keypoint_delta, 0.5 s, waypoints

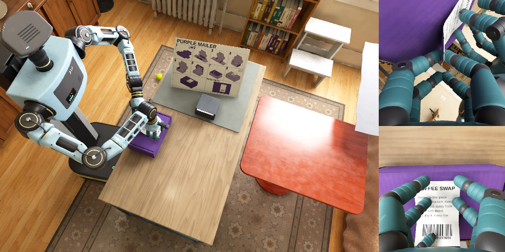R -113 1215 531, 13 99 -6, -37 0 -93, 32, tips 18 -24 131, 19 24 131, -19 24 131, -19 -24 131. L -196 1198 575, 17 43 -89, 62 -75 -24, 0, tips 19 5 130, 19 -5 130, -19 -4 130, -19 6 130. Base. Camera 2094, 4 90 43, 100 -5 0

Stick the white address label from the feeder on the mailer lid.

R485505506501501504498501496t500499500i500500500m500500500r500500501 L502499499497503502496503502t500502500i500498500m500498500r500502500 B500500500
